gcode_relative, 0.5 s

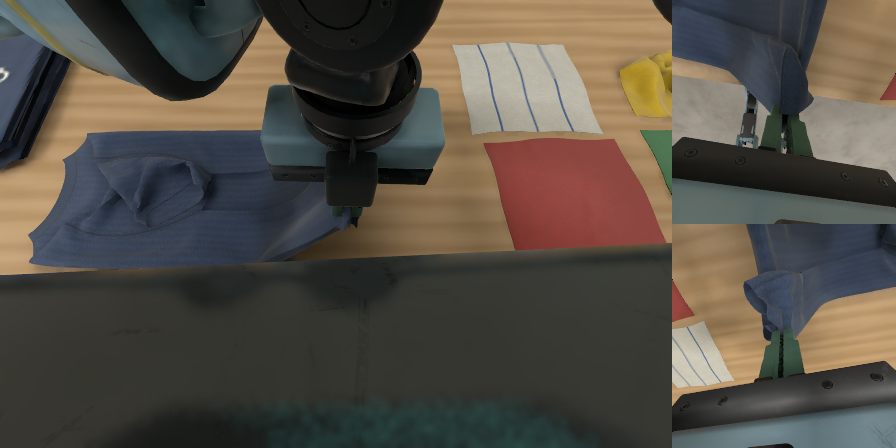R 548 -31 1064, 0 -1 -100, 1 100 -1, 2. L 309 -21 1036, 0 0 -100, -8 -100 0, 7. Base. Head -3 66. Camera 168 -3 1301, 41 -2 -91, -5 -100 0

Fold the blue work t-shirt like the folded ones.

T1 G91 G1 X0.0 Y0.0 Z0.0 A0.0 B0.0 C0.0 S0.0
T2 G91 G1 X0.0 Y0.0 Z0.0 A0.0 B0.0 C0.0 S6.6
M100 (base) 1.1 18.7 0.0
